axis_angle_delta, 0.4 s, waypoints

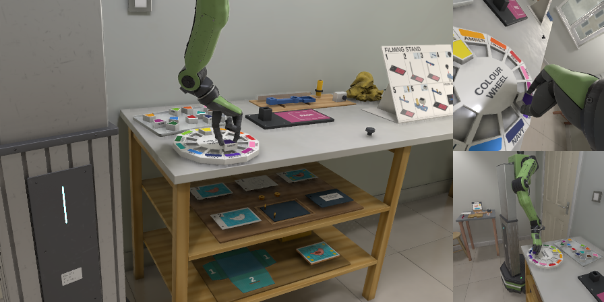R -96 -509 55, -25 5 -97, -23 -97 1, 17, tips 14 24 124, 15 67 125, 6 45 62, -10 43 56. Base. Camera -967 233 488, 71 -60 -38, -63 -78 6

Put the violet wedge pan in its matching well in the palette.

position: 0.0 0.0 -1.6; rotation: 0.99 0.08 -0.15 0.6; gripper: 0.2; thumb: 0.1 0.7 -0.2; index: 0.2 -0.7 -0.2; middle: 0.0 0.0 0.0; ring: 0.0 -0.1 0.0
base: 0.0 0.0 0.0
